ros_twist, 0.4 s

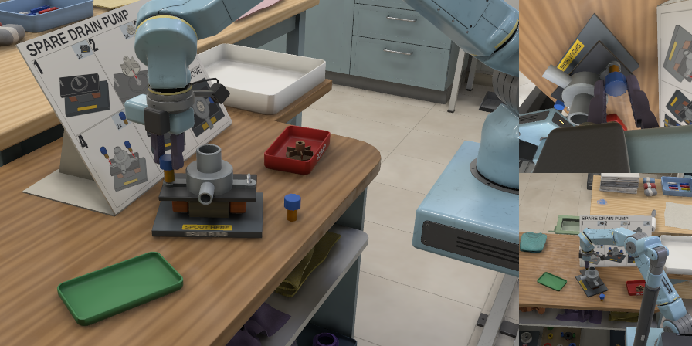R 504 430 106, 0 0 -100, 100 -8 0, 25. Camera -48 1151 547, 43 -78 -46, -87 -49 1

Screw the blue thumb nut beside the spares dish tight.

twist: {linear: {x: 0.012, y: 0.022, z: 0.000}, angular: {x: 0.02, y: 0.00, z: -2.00}}
gripper: {position: 0.000}
